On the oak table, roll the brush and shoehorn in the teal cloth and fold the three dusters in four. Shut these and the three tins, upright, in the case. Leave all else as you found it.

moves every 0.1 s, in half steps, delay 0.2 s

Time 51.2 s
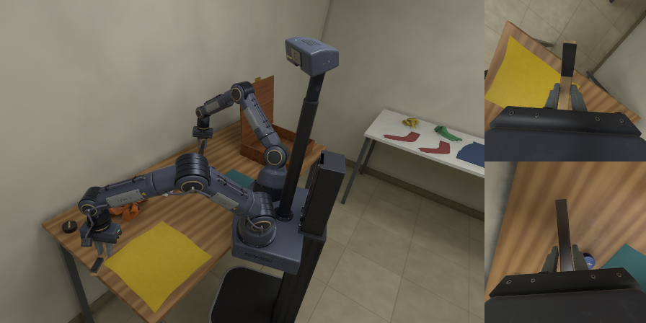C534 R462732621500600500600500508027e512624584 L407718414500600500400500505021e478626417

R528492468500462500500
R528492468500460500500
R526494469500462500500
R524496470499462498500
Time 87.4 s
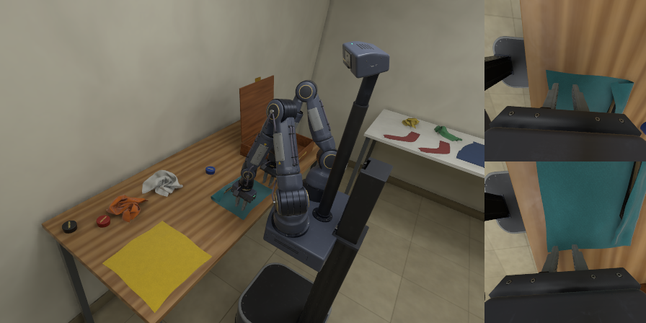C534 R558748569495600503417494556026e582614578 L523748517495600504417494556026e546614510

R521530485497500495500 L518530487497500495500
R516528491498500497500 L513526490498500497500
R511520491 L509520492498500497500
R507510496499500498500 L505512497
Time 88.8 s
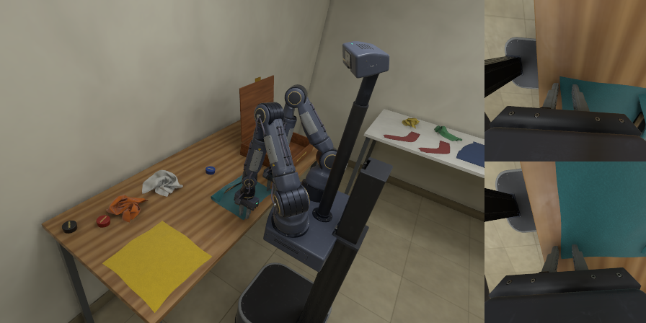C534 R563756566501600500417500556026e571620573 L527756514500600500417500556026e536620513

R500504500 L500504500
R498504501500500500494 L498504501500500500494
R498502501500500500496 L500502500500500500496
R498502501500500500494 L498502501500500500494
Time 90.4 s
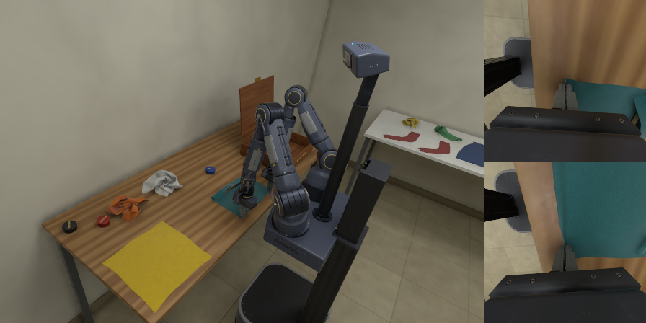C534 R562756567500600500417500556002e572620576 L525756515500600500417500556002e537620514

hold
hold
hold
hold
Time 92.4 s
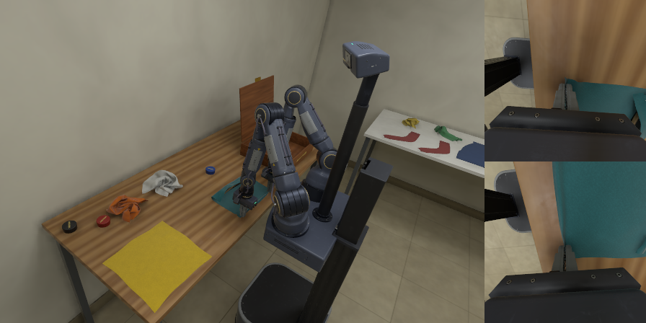C534 R562756567500600500417500556002e572620576 L525756515500600500418500557002e537620514

hold
hold
hold
hold
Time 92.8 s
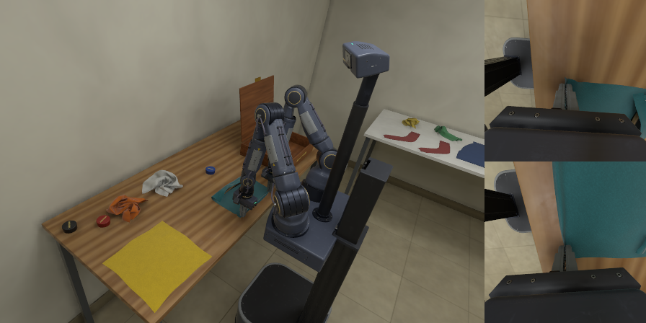C534 R562756567500600500417500556002e572620576 L525756515500600500418500557002e537620514

R498490501 L500490500
R493478504 L497476502
R488464507 L492462507
R484454509498500501500 L487454510499498498500
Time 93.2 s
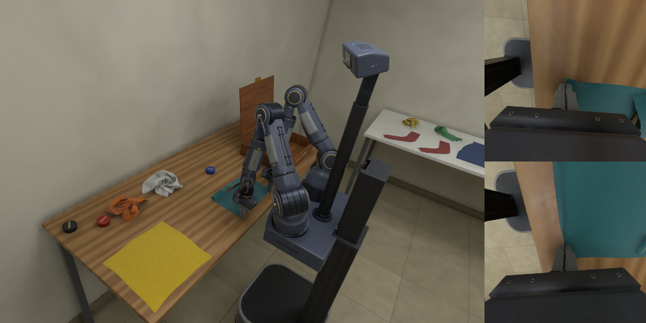C534 R561755567500600500417500556002e573620577 L525755515500600500418500557002e538619514

R482450513 L484450512
R480452514 L482452513
R479452515 L479452515
R476454514 L476454514e538490494
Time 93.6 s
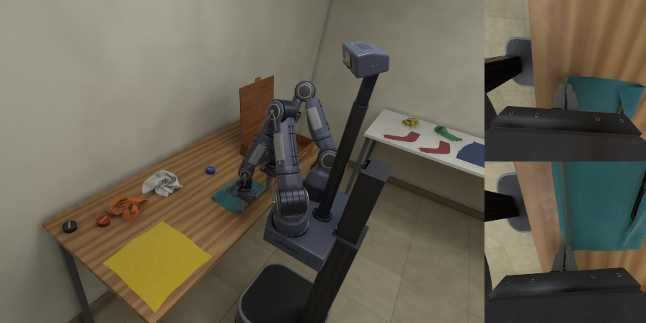C534 R558747570500600500417500556002e585616585 L522746517501600500417501556002e549615512

R474456515 L472456516
R472458516 L471460517
R470458520499500498500 L470460520499500498500
R468460521498500497500 L470460520498500497500
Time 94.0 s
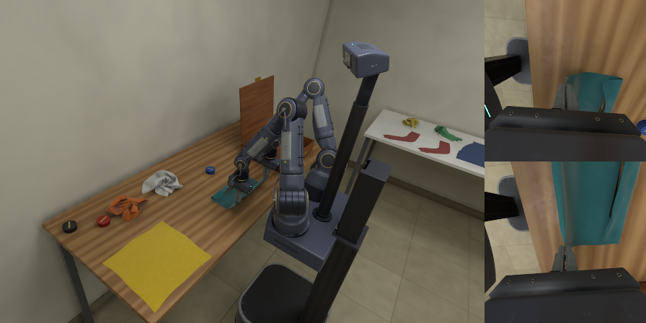C534 R552736574500600500417500556002e596613588 L516735521501600500417501556002e558611509

R468462521498500497500 L467462519498500497500
R465462520498500497500 L464464521498500497500e496506509
R465468523498500497500 L465468523498500497500
R465476523498500497500 L465474523498500497500
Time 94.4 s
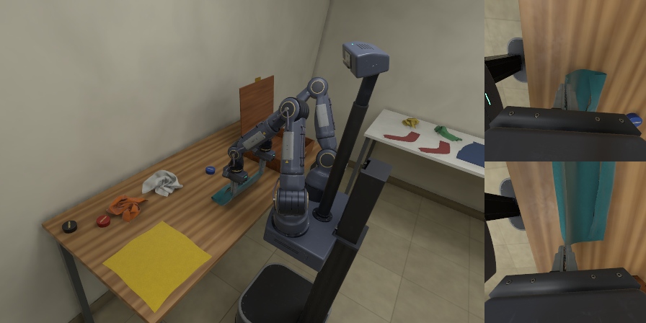C534 R545727579502600498417503556002e598613590 L509727526503600499417503556002e558612510

R461480525497500495500 L463480524497500495500
R460482526497500495500 L460484526497500495500
R458484527497500495500 L458486527497500495500e469524527
R460488526496500493500 L458486527496500493500
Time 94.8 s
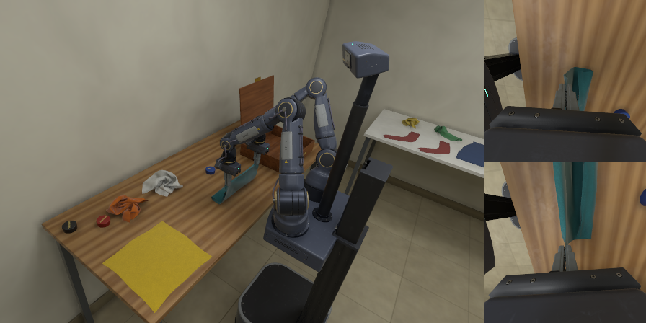C534 R538722583505600496417506556002e596615591 L502722531506600497417507556002e555613512

R458490527496500493500 L458490527496500493500
R456492528497500495500 L458494527497500495500
R458498527497500495500 L458500527497500495500
R460506526496500493500 L460504526496500493500
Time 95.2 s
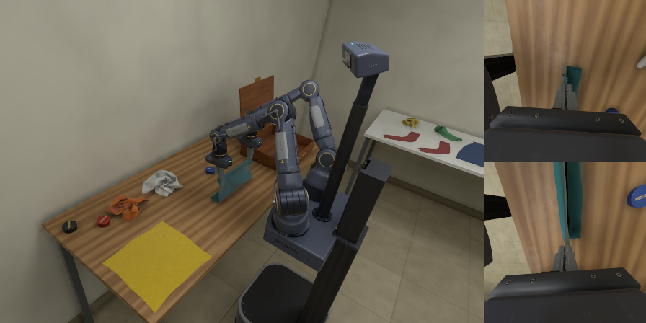C534 R529720590510599493418512556002e589619594 L493720537511599493418513555002e548619517

R458514527496500493500 L458514527496500493500e454548529
R460520526496500493500 L460520526496500493500e454554529
R463526524496500493500 L463526524496500493500
R465530523496500493500 L465528523496500493500
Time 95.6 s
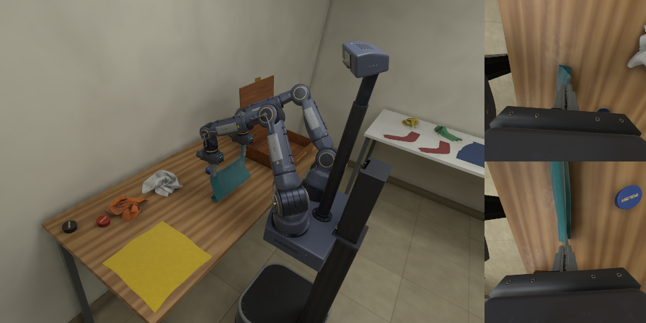C534 R518721597515598489419519555002e578629597 L483722544516598490419519555002e537629524

R468532521496500493500 L467532519496500493500
R472534519497500495500 L471536517496500493500
R475538517497500495500 L475538517497500495500
R477542516497500495500 L477542516497500495500
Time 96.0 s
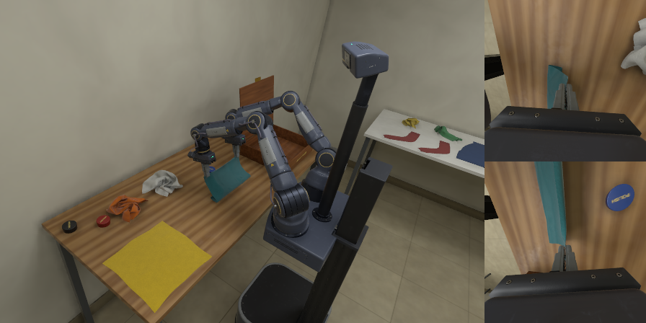C534 R511728602521597486420525554002e569640599 L475728549521597486420526554002e527641527

R479548512497500495500 L480548514497500495500
R483550510495500496500 L484550509497500495500
R490548506497500495500 L490548506498500497500
R493548504498500497500 L493548504498500497500e476556507
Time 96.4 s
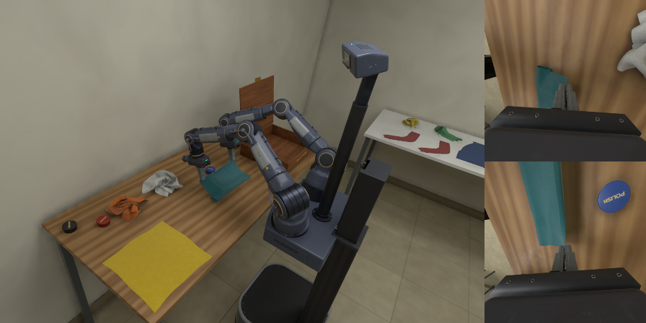C534 R506738605525595483421530553002e562652600 L470738553525595483421530553002e519653529

R494546501498500497500 L495548503498500497500e481556507
R497542502 L497544502
R500534500499500498500 L500534500499500498500
R502526499 L501524497
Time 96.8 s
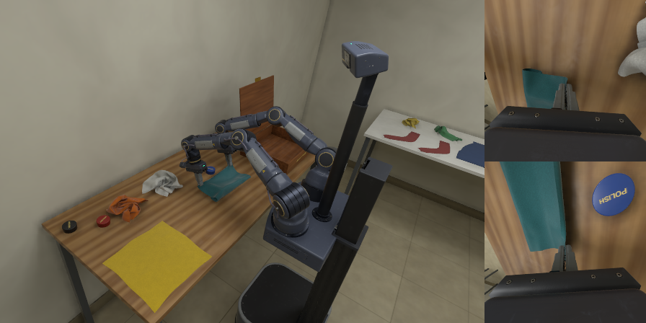C534 R504747606527594481422533553002e558660599 L468747554528594481422533553002e516661530

R502512499
L502502499
hold
hold
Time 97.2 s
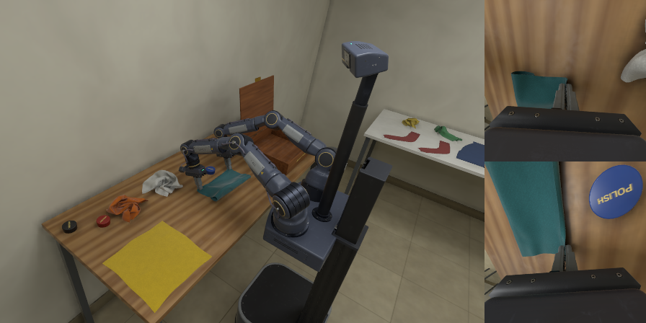C534 R504753607528594481422534553002e556665599 L468753554529594481422534553002e514665530

hold
R500500500
R498500501 L500500500
R497502502 L498502501
R497502502 L498504501
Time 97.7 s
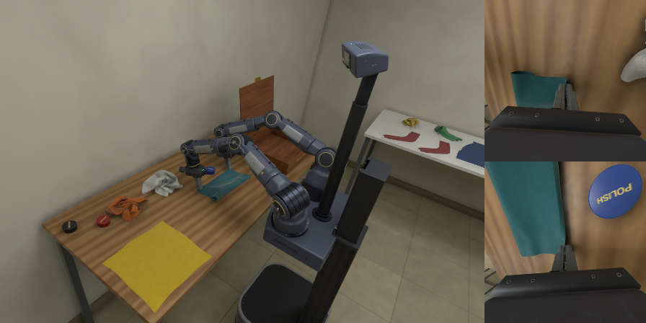C534 R503753607528594481422534553002e556665599 L468753554528594481422534553002e514666530

R497502502
R497502502 L500502500
hold
hold
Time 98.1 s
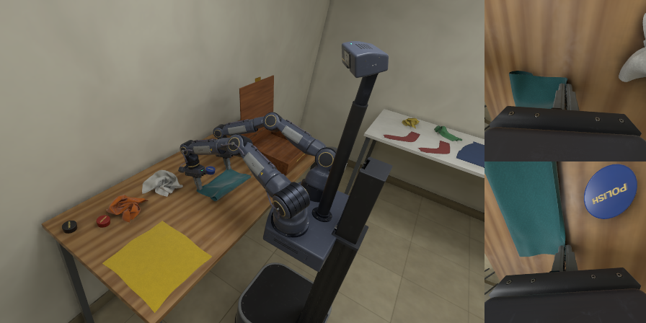C534 R502754608528594481422534553002e555667599 L467754555529594481422534553002e513667530

R502498499500502500500 L502498499500502500500
hold
hold
hold
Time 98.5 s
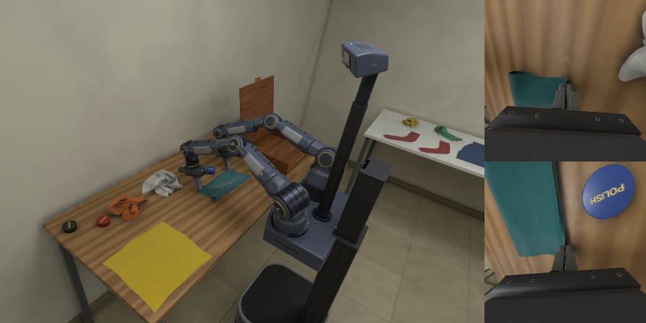C534 R502754608528594481423534553002e555668599 L467754555529594481423534553002e513668530

R503498498500500500520 L502498499500500500520
hold
L502498496
hold
R501498497
L502498499
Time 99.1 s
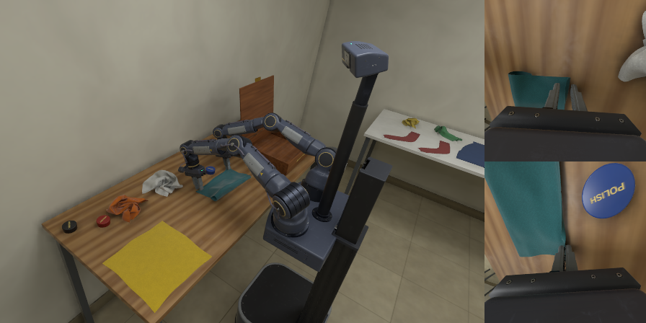C534 R502754608528594480423534553002e555668599 L467754555529594481423535553022e513668530

hold
hold
hold
hold
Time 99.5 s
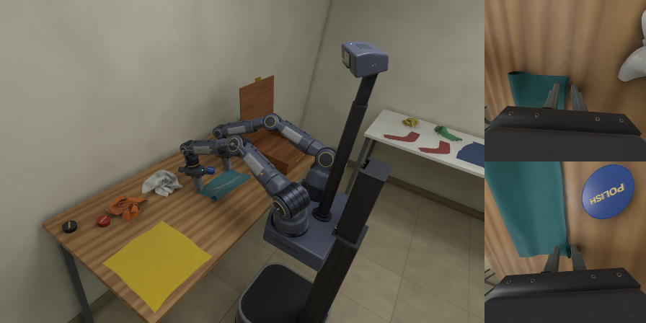C534 R502754608528594480423534553022e555668599 L467754555529594481423535553022e513668530

R500476500502498503504 L500476500503500505504
R498454501507498508540 L496454500505498509500
R499438494510500513540 L496440493508498514500
R501438481512500516540 L495440480510500517500
R508444454513500518540 L497444455513500518500e544412488
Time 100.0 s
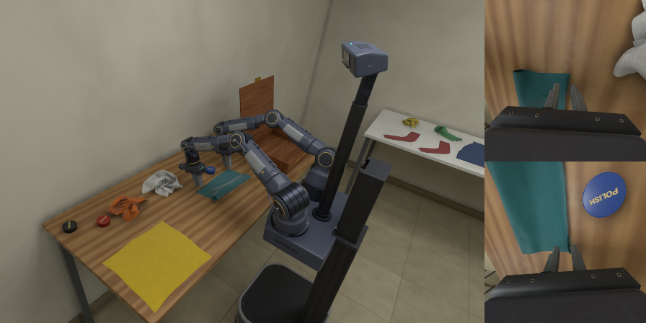C534 R502748608525595483421530554022e557663599 L466748555525595483421530553026e515663530

R516454428513500518533 L501454430514500520500
R521470414511500519500 L503468417511500519500
R520484412510500517500 L505482416509500516500
R520496415507500512500 L507494417507500512500
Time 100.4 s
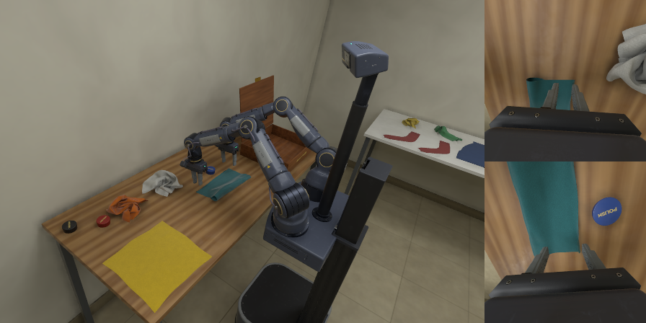C534 R503737597512599493418514556070e564644597 L466738544511599493418513555026e523644527

R516502417505500509500 L508498419505502509500
R515508422504500507500 L510498425504500507500e504468470
R512512428503500505500 L509498432504500507500e501474474
R510512446502500503500 L508498447
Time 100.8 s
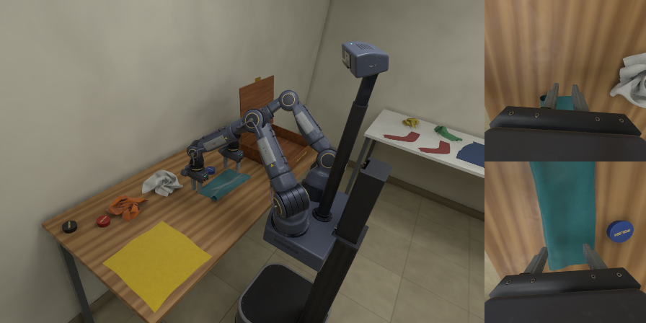C534 R507737579503600498417503556070e568632589 L467736527503600498417504556026e527630519

R507512461502500503500 L506500462502500503500
R504508479 L504500479
R502502492
hold
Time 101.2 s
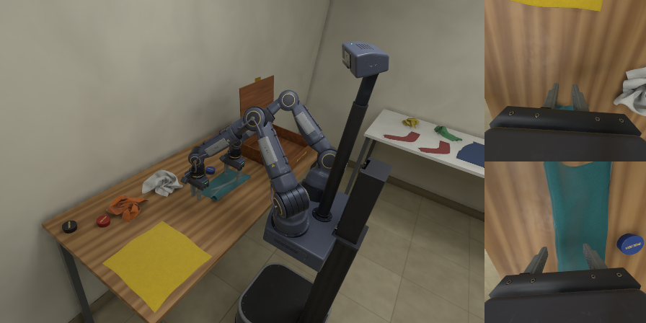C534 R508740568500600500418500557070e566630583 L468736517500600500417500556026e527625513

hold
hold
hold
R502504499500498500494
R502512499
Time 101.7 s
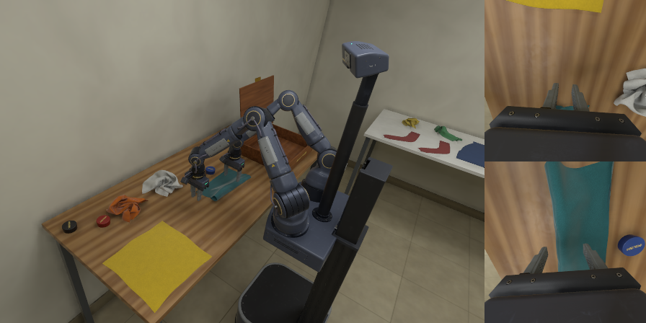C534 R508740568500600500417500556070e565630583 L468736517500600500417500556026e527625513

R502522499500500500500
R502526499
R501528497
R501528497
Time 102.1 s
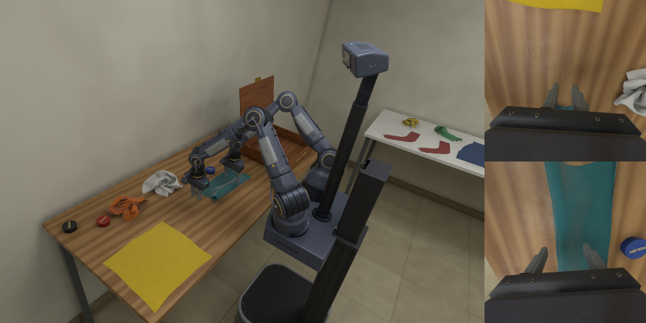C534 R508744568500600500417500556065e564631583 L468736517500600500417500556026e527625513

R502528499
R500528500
R502526499
R501524497500500500497
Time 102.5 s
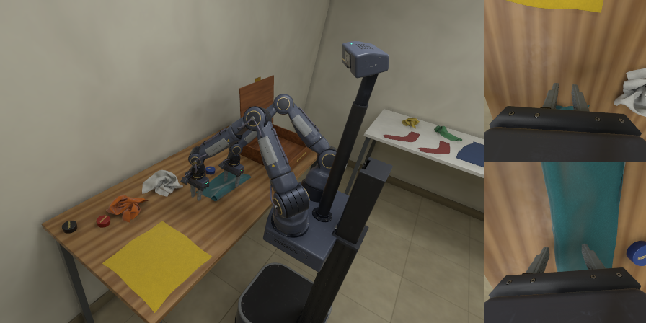C534 R508751568500600500417500556064e560636582 L468736517500600500417500556026e527625513

R501516497
R502512499
hold
hold
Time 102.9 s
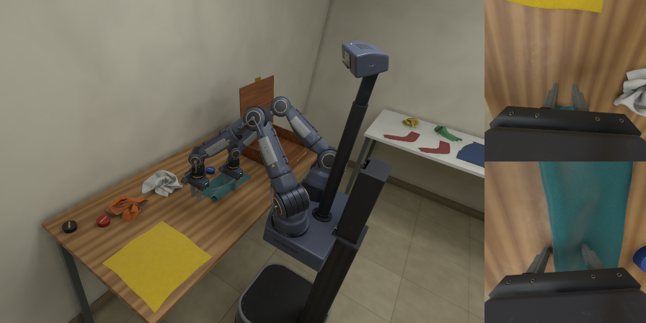C534 R508754567500600500417500556062e558638582 L468736517500600500417500556026e527625513

hold
hold
hold
R502498499500500500496
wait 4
R502500499501500502497
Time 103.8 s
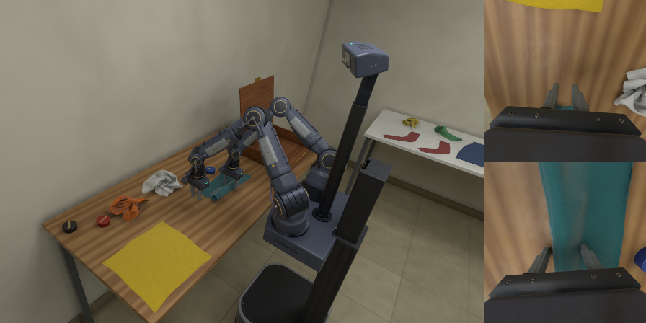C534 R508755567501600500417501556057e558638582 L468736517500600500417500556026e527625513

hold
R502498499500500500496
hold
R500498500500500500496
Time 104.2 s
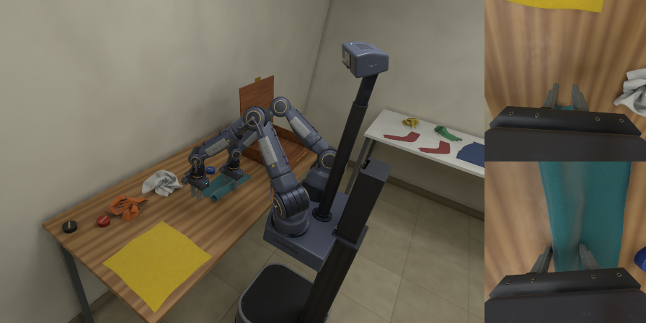C534 R508755567500600500417500556050e558638582 L468736517500600500417500556026e527625513

hold
R502500499
R503500501500500500496
hold
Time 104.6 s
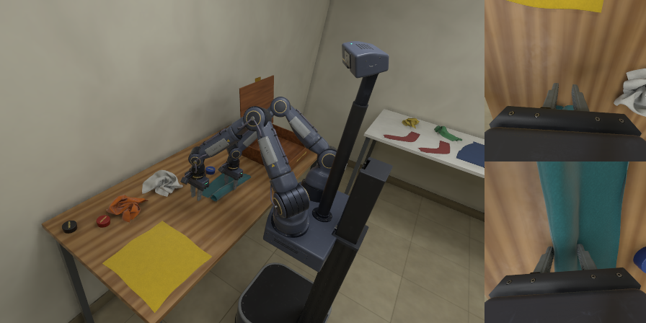C534 R507755567500600500417500556046e558638582 L468736517500600500417500556026e527625513

R502498499500500500496
hold
hold
hold
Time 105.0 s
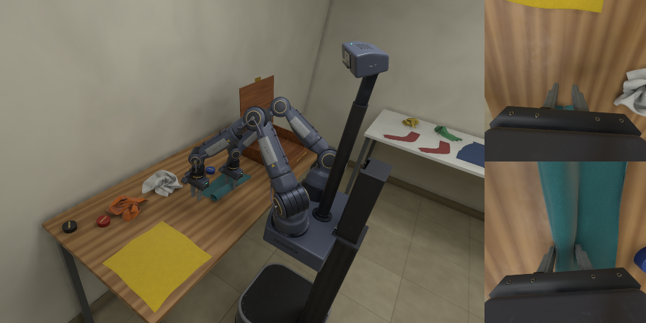C534 R508755568500600500417500556038e558638582 L468736517500600500417500556026e527625513

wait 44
R503498501500500500496
hold
hold
hold
R502500499500500500496
R502500499500500500496
hold
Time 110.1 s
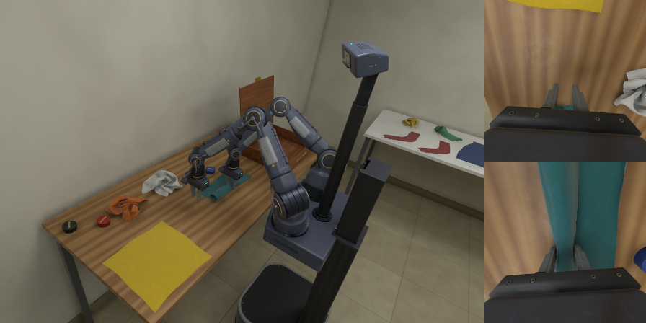C534 R508755568501600500417500556034e558638582 L468736517500600500417500556026e527625513

R502498499
hold
hold
hold
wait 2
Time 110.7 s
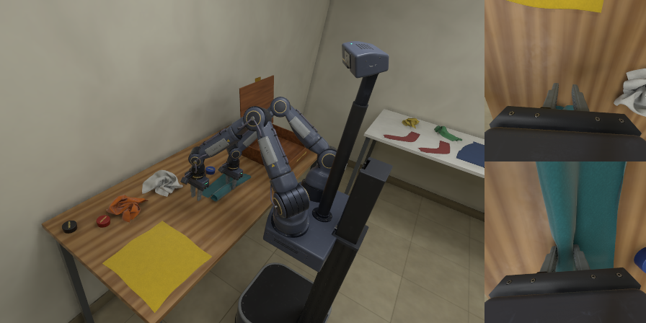C534 R508755567501600500417501556030e558638582 L468736517500600500417500556026e527625513

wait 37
R502498499501500502496
hold
R502498499500500500500
hold
R500500500500500500506
hold
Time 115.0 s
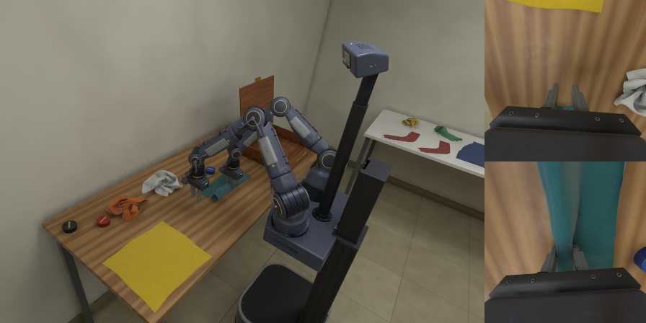C534 R508755567500600500417500556030e558638582 L468736517500600500417500556026e527625513

hold
hold
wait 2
R504486500502500503500
R506472499505500509500
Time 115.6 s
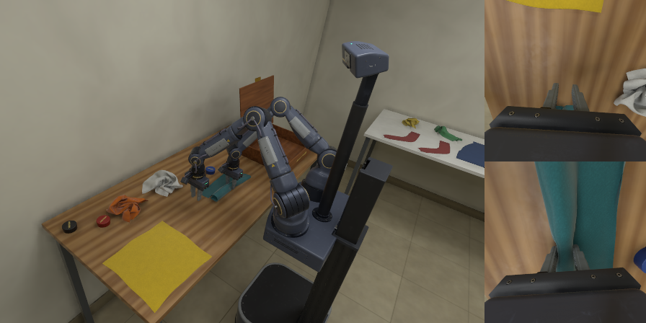C534 R507755567500600500417500556029e558638582 L468736517500600500417500556026e527625513

R507458496508500514500
R509452495509500516500
R509454492510500517500
R512460493512500516500
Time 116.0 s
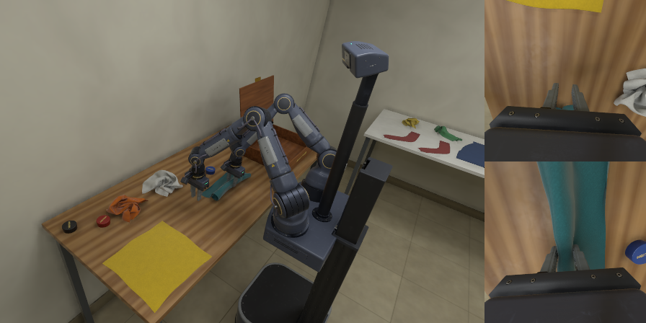C534 R508748567492599505418490556029e563630578 L468736517500600500417500556026e527625513

R512462493512500516500
R512468493512500516506
R514470492512500516500
R514472492512500516500e522470450
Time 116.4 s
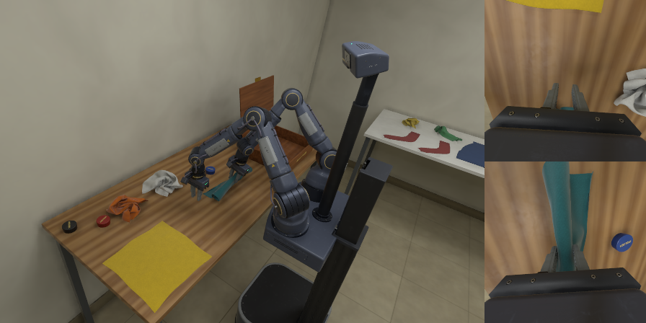C534 R510741566481597513419477555029e567622572 L468736517500600500417500556026e527625513

R512474493512500516500
R512476493512500516500
R510480494513500518500
R509480495513500518500
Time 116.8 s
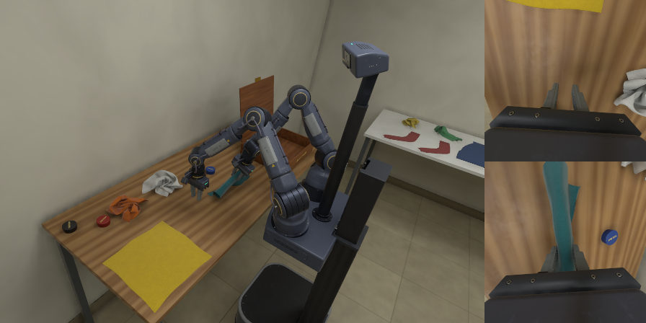C534 R513735564468592522424461552029e573614556 L468736517500600500417500556026e527625513

R508482493510500517500
R509484495510502517496
R510486497512502516500
R508484498512500516500
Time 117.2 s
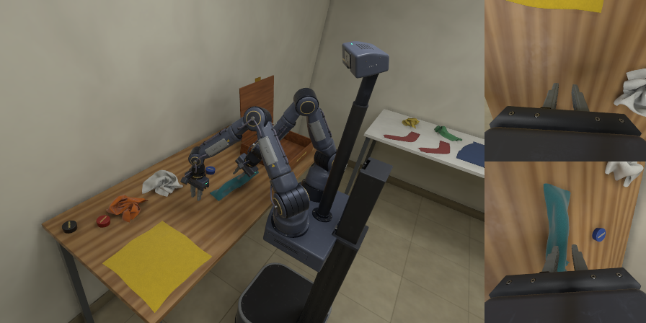C534 R514732563458586528429449548025e576612539 L468736517500600500417500556026e527625513

R505486497510500513496
R502492499505500509496
R502498503501502502496
R502498503500500500496
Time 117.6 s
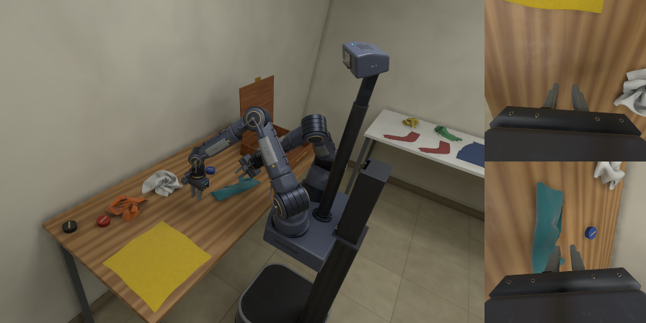C534 R515729562450580534434439545017e580624504 L468736516500600500417500556026e526625513

R503498501500500500496
R503500498500500500497
R502498499500500500497
hold
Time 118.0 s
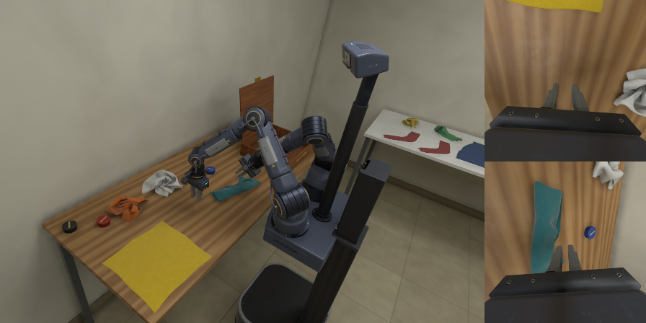C534 R515729562450579534434439545010e581625502 L468736517500600500417500556026e526625513

R503500501500500500497
R503500501
hold
hold
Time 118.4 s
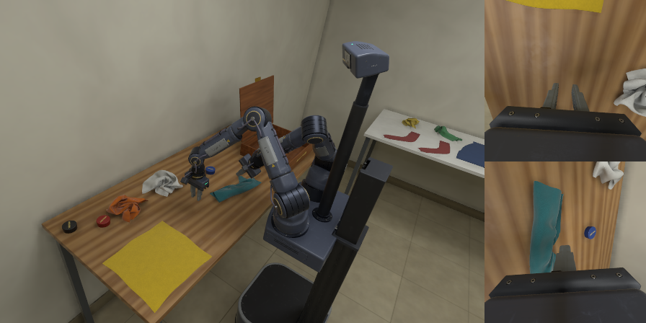C534 R515729562450580534434439545000e581625503 L468736517500600500417500556026e526625513

R502498499
hold
hold
hold
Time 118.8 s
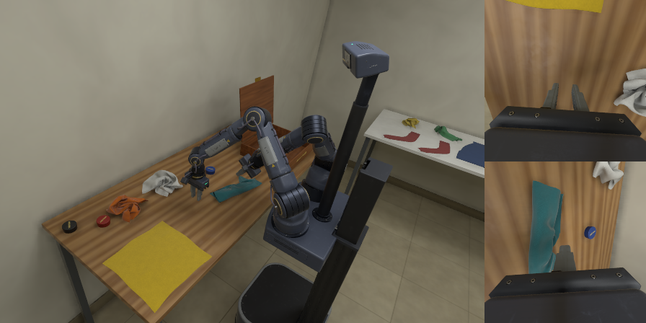C534 R515729562450580534434439545000e581625503 L468736517500600500417500556026e526625513

hold
hold
hold
hold
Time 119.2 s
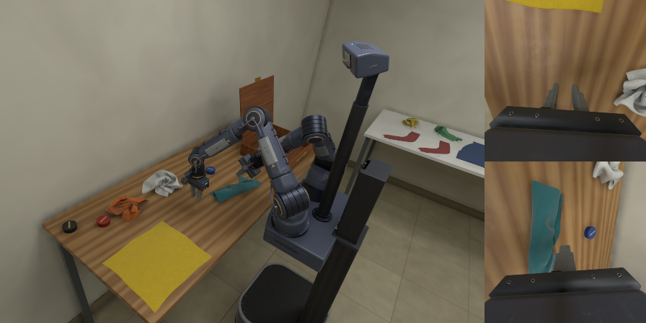C534 R515729562450580534434439545000e581625503 L468736517500600500417500556026e526625513

hold
hold
hold
hold
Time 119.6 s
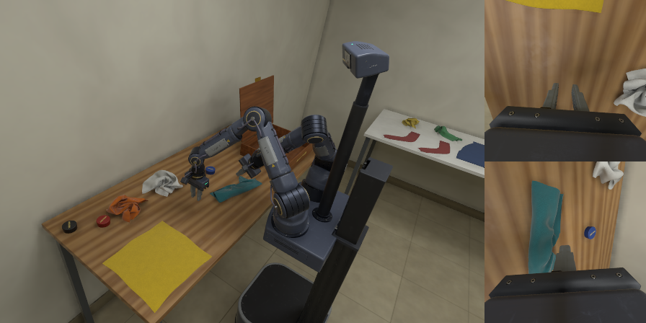C534 R515729562450580534434439545000e581625503 L468736517500600500417500556026e526625513

hold
R507502512498496492526 L511498515500504500500
R510506522494494485500 L516500528500506500500
R509508527493492483500e480420708 L518500536500508500500
